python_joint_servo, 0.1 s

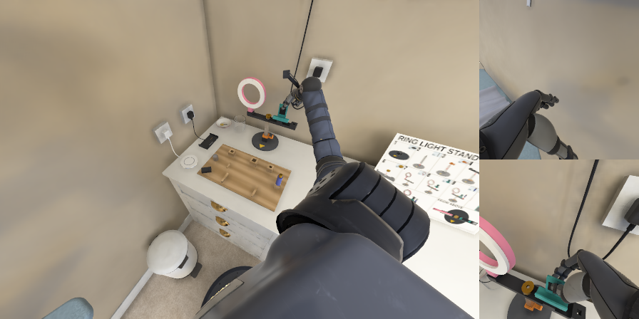R joints 14 48 33 82 26 -74 46, 498 -705 267, 43 11 -90, 34 -94 4, 2, tips 15 38 125, 23 55 125, 7 54 126, -10 43 56, -22 42 51. L joints 72 117 -68 135 46 -53 133, 427 501 429, 76 -21 -61, -26 -96 0, 96, tips 15 12 123, 21 -106 124, 4 -106 125, -13 -107 122, -28 -104 102. Torso joints 795. Base. Head -42 49. Camera 107 -51 703, 48 -43 -76, -67 -74 0
right.servo_j([0.245, 0.832, 0.571, 1.430, 0.457, -1.290, 0.796])
right.gripper.move(0.002)
right.move_thumb(0.015, 0.038, 0.125)
right.move_index(0.023, 0.055, 0.125)
right.move_middle(0.007, 0.054, 0.126)
right.move_ring(-0.010, 0.043, 0.056)
right.move_little(-0.022, 0.042, 0.051)
left.servo_j([1.250, 2.048, -1.190, 2.362, 0.796, -0.924, 2.322])
left.gripper.move(0.096)
left.move_thumb(0.015, 0.012, 0.123)
left.move_index(0.021, -0.106, 0.124)
left.move_middle(0.004, -0.106, 0.125)
left.move_ring(-0.013, -0.107, 0.122)
left.move_little(-0.028, -0.104, 0.102)
torso.move(0.795)
base.move(0.000, 0.000, 0.000)
head.move(-0.732, 0.863)

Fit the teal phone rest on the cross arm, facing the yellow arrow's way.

right.servo_j([0.245, 0.830, 0.568, 1.426, 0.456, -1.287, 0.796])
right.gripper.move(0.005)
right.move_thumb(0.015, 0.036, 0.125)
right.move_index(0.023, 0.057, 0.125)
right.move_middle(0.007, 0.057, 0.126)
right.move_ring(-0.011, 0.042, 0.056)
left.servo_j([1.250, 2.046, -1.189, 2.362, 0.796, -0.927, 2.322])
